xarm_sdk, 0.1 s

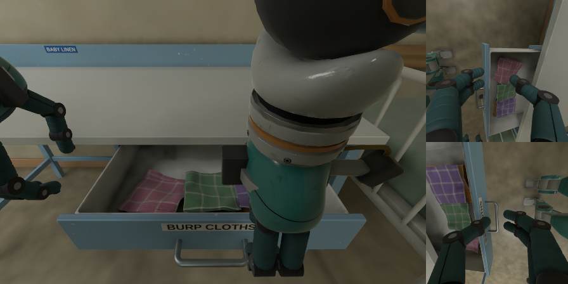R 327 -55 843, 14 -2 -99, -99 0 -14, 22, tips 0 -20 145, 12 19 146, -12 19 147. L 389 209 892, 29 0 -96, 96 0 29, 44, tips 0 31 146, 12 -30 147, -12 -30 146. Base. Head 0 34. Camera 197 0 1057, 83 0 -56, 0 -100 0
right.set_servo_cartesian([326.5, -55.3, 842.8, -171.9, -1.2, -90.1])
right.set_gripper_position(147)
right.move_thumb(0.0, -19.9, 145.4)
right.move_index(11.5, 19.0, 146.3)
right.move_middle(-11.5, 19.1, 146.6)
left.set_servo_cartesian([389.1, 209.1, 892.2, 163.0, 0.1, 89.9])
left.set_gripper_position(295)
left.move_thumb(0.0, 30.8, 145.5)
left.move_index(11.5, -30.0, 146.8)
left.move_middle(-11.5, -30.1, 146.4)
base.move(0.0, 0.0, 0.0)
head.move(0.0, 34.3)

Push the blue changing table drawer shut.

right.set_servo_cartesian([329.6, -46.3, 834.0, -165.9, -1.2, -90.2])
right.set_gripper_position(71)
right.move_thumb(0.0, -14.9, 145.4)
right.move_index(11.5, 15.0, 146.3)
right.move_middle(-11.5, 14.1, 146.6)
left.set_servo_cartesian([389.1, 209.2, 892.2, 163.0, 0.1, 89.9])
left.move_thumb(0.0, 31.0, 145.5)
left.move_index(11.5, -29.6, 146.8)
left.move_middle(-11.5, -30.5, 146.3)
base.move(0.1, 0.0, 0.0)
